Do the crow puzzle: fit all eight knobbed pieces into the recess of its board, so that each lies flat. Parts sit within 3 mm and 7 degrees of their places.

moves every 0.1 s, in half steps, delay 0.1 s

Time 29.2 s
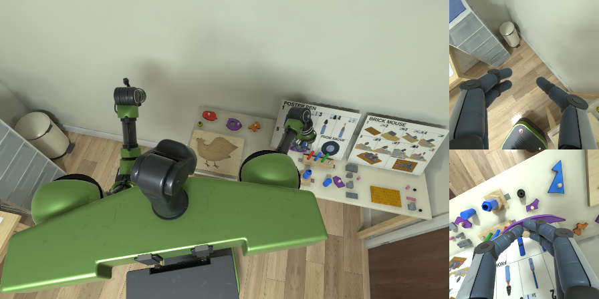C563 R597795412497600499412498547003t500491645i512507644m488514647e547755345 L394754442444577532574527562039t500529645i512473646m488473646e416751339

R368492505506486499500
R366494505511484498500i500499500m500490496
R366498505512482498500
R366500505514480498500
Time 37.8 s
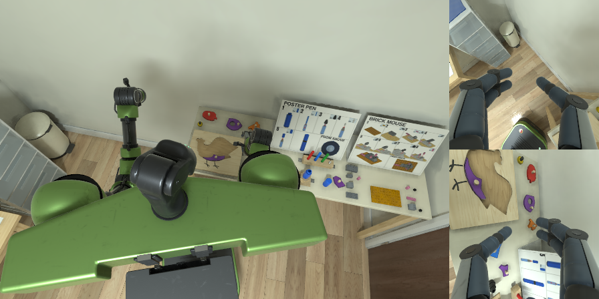C563 R533796419484572567517435574040t500471645i512528647m488528647e529764312 L394754442444577532574527562039t500529645i512473646m488473646e416751339

R559490497498540524500
R561490498496542524500
R563492498496542524500
R565494500496540524500
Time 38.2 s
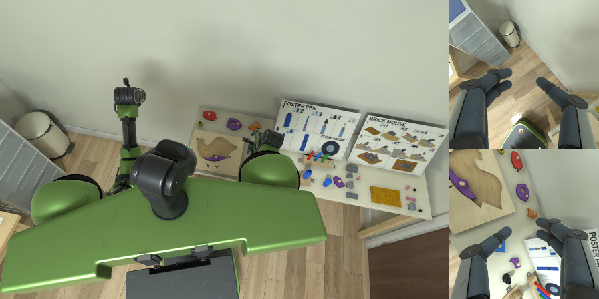C563 R544794419490571569543440568040t500471645i512528647m488528647e530764312 L394754442444577532574527562039t500529645i512473646m488473646e416751339

R567494501494540523500
R571496499494540523500
R573496498494540523500
R577498498493540521500
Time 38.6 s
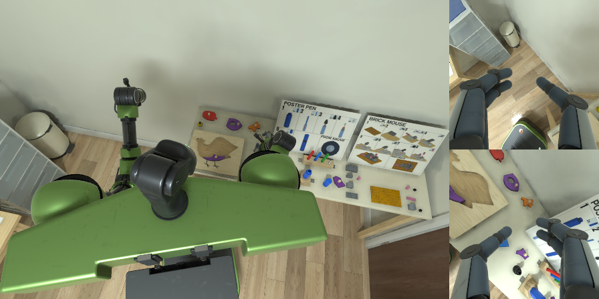C563 R556794419496573569566450556040t500471645i512528647m488528647e531764315 L394754442444577532574527562039t500529645i512473646m488473646e416751339

R581498499493542521500
R585500500491542521500
R587502500490542523500
R591506501491540521500
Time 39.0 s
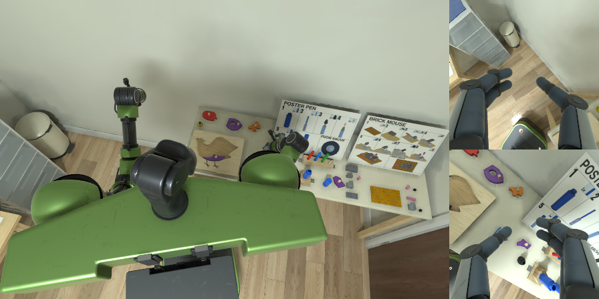C563 R570794419503576565584463540040t500471645i512528647m488528647e535763319 L394754442444577532574527562039t500529645i512473646m488473646e416751339

R593508501491540519500
R585512500498542512500
R571512497503542507500
R551514496506536501500
